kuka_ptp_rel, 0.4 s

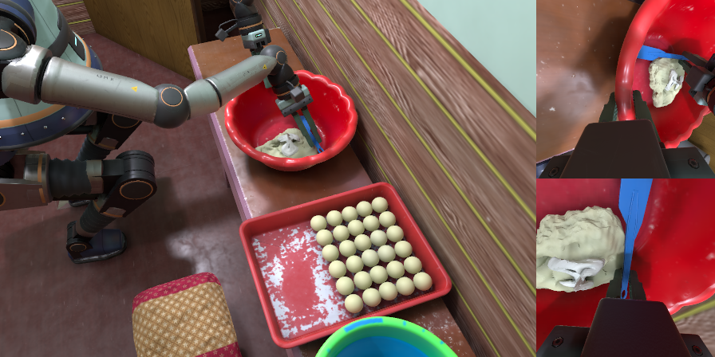R joints 64 17 -67 49 25 -83 -55, 640 -302 58, 31 -50 -80, 94 5 34, 10. L joints 75 -3 -83 39 97 -60 44, 577 -97 98, 9 -52 -85, 13 -84 53, 22. Torso joints 24. Camera 321 -918 838, 18 56 -81, 95 -32 -1

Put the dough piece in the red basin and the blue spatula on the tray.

R: PTP_REL {A1 3.61, A2 2.96, A3 0.88, A4 3.56, A5 6.23, A6 -3.87, A7 -2.69}
R: GRIP(7.8)
L: PTP_REL {A1 -0.04, A2 0.03, A3 -0.02, A4 0.06, A5 -0.02, A6 0.06, A7 0.01}
L: GRIP(17.5)
